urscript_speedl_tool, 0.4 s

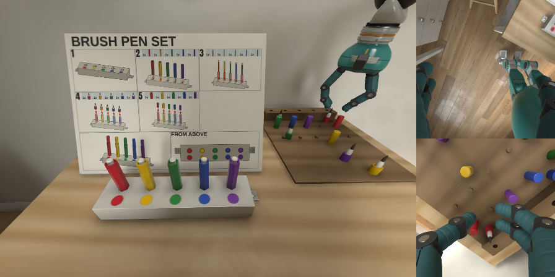R 366 177 402, -1 100 1, -76 -1 65, 24, tips 0 -21 145, 12 20 146, -12 20 146. L -410 -140 -45, 0 100 0, 91 -1 41, 126, tips 0 75 145, 12 -74 147, -12 -74 147. Base. Head -24 37. Camera 278, 0 60 80, 100 0 0

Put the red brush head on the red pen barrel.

speedl(in_tool([-0.096, 0.006, -0.008, 0.00, -0.01, -1.29]), a=5) # right
rq_move(206) # right
set_thumb([0.000, 0.000, 0.000]) # right
set_index([0.000, 0.000, 0.000]) # right
set_middle([0.000, 0.000, 0.000]) # right
speedl(in_tool([0.000, 0.000, 0.000, 0.00, 0.00, 0.00]), a=5) # left
rq_move(0) # left
set_thumb([0.000, 0.000, 0.000]) # left
set_index([0.000, 0.000, 0.000]) # left
set_middle([0.000, 0.000, 0.000]) # left
set_base([0.000, 0.000, 0.000])
set_head([0.00, 0.00])
